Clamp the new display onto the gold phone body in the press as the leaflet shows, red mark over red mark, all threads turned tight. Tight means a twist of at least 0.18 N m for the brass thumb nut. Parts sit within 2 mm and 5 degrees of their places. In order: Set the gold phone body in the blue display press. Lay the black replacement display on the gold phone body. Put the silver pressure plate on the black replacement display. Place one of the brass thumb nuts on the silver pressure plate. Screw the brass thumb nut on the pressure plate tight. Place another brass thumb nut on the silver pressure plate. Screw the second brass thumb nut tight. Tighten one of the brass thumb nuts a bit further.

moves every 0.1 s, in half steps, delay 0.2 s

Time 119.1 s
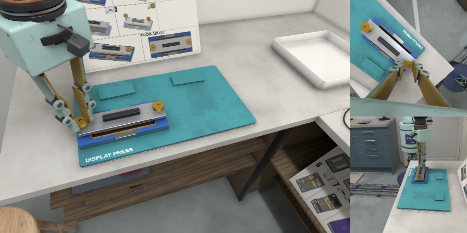C548 R449597338500600500428500431027e376432293

R500500500498584500500
R500500498498582500500
R500500498500582500500
R500500498500582498500
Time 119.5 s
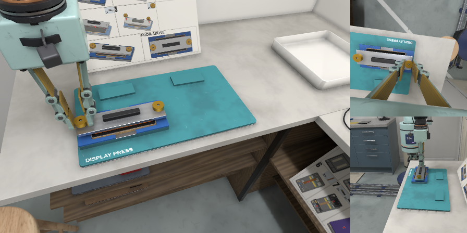C548 R450597338500600500400500491027e376432293

R500500498500584500500
R500500498500584500500
R500500498500582500500
R500500500500574500500
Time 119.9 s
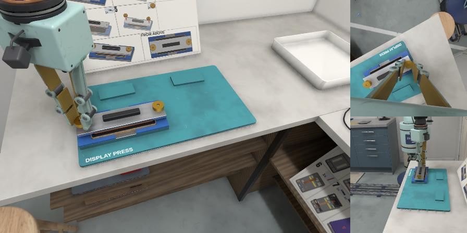C548 R450597338500600500413500550027e376432293

R500500498500546500500
hold
hold
R500500500500500500511
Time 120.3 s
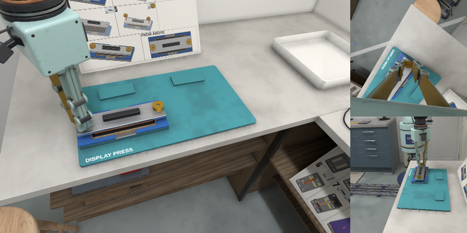C548 R450597338500600500431500572027e376432293

hold
hold
hold
hold
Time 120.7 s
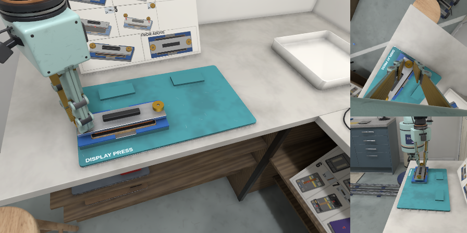C548 R450597337500600500431500572038e376432293

R500500500500478500500
R500500500500446500500
R500500500500424500500
R500500500500418500500
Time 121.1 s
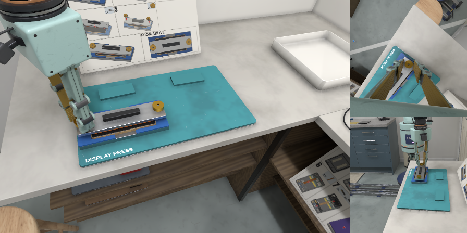C548 R450597337500600500419500559038e376432293

R500500500500416500500
R500500500500416500500
R500500500500416500500
R500498500500418500500
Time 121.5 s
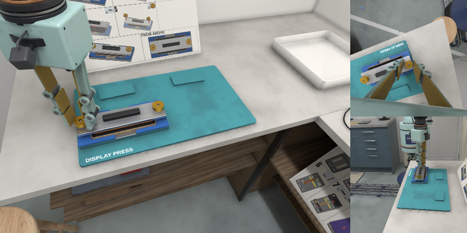C548 R450597337500600500400500502038e376432293

R500498500500418500500
R500500500500418500500
R500502500500418500500
R500500500500418500500
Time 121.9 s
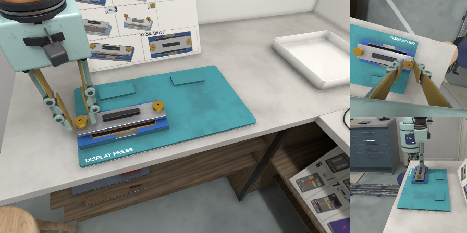C548 R450597338500600500416500445038e376432293

R500500500500418500500
R500500500500418500500
R500500500500418500500
R500500500500416500500
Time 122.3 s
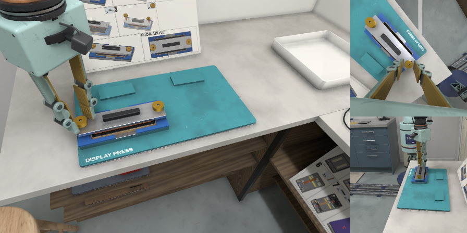C548 R450597338500600500469500405038e376432293

R500500500500416500500
R500500500498418500500
R500500500498418500500
R500500500500418500500
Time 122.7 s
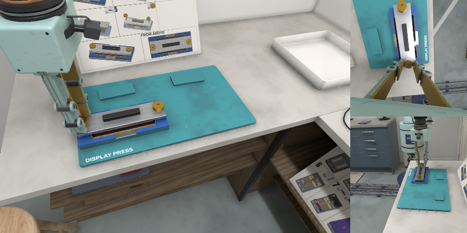C548 R450597338500600500529500404038e376432293

R500500498500418500500
R500500498500418500500
R500500500500418500500
R500500500500416502500
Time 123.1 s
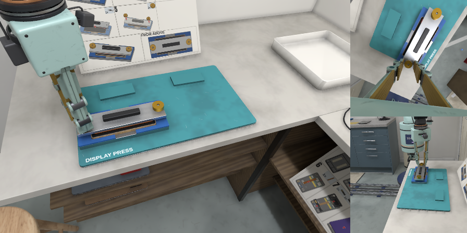C548 R450597337500600500573500432038e376432293

R500498500500416500500
R500500500500418500500
R500502500500418500500
R500500502500418500500
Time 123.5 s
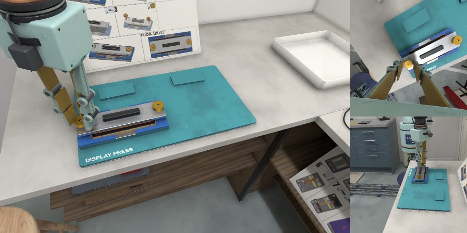C548 R450597337500600500599500486038e376432293

R500500500500418500500
R500498500500418500500
R500500500500418500500
R500500500500418500500
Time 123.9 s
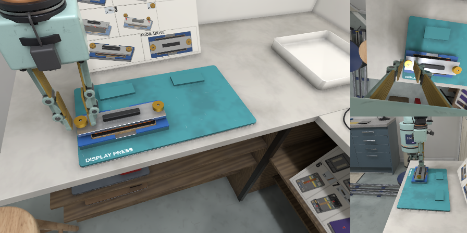C548 R450597337500600500590500544038e376432293

R500500500500418500500
R500502500500418500500
R500500500500418500500
R500500500500418500500
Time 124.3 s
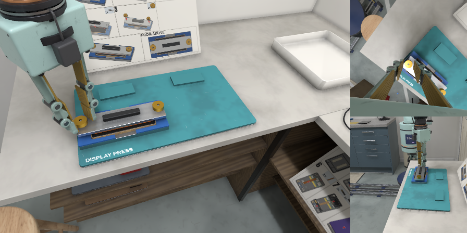C548 R450597337500600500549500587038e376432293

R500500500500426500500
R500500500500456500500
hold
hold
